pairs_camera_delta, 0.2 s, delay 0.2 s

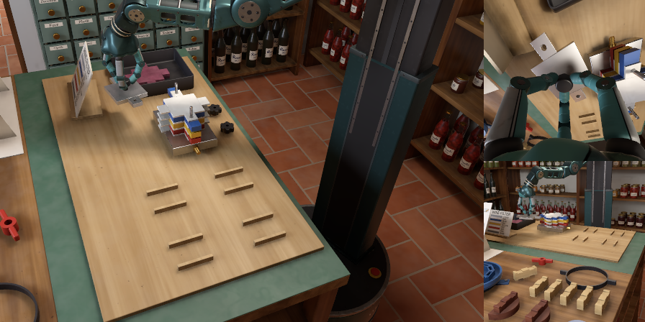R -323 -220 1304, -6 76 65, 90 32 -30, 23, tips 0 -20 151, 17 10 151, -17 10 151. Base. Camera 856, 6 -76 -65

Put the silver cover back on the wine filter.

position x=+63 y=-14 z=-33 rotation rx=-0.3 ry=+2.6 rz=+2.5 grip=-15 thumb thumb_x=+0 thumb_y=+23 thumb_z=-13 index index_x=-28 index_y=-16 index_z=-19 middle middle_x=+30 middle_y=-17 middle_z=-21 | base forward=+0 left=+0 turn_left=+0.0
